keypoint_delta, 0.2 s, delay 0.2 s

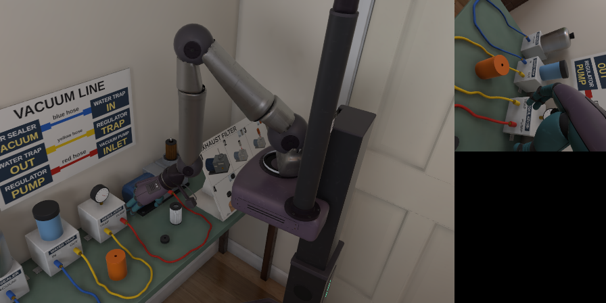R -214 839 943, -25 88 41, -86 -1 -50, 66, tips 15 7 125, 24 87 125, 7 88 125, -10 40 66, -21 39 59. Base. Camera 1015, 3 54 84, 100 -6 0

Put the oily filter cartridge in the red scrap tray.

R511467597528498494521500529t500505500i500496500m500497500r500501500l500500500 B500500500
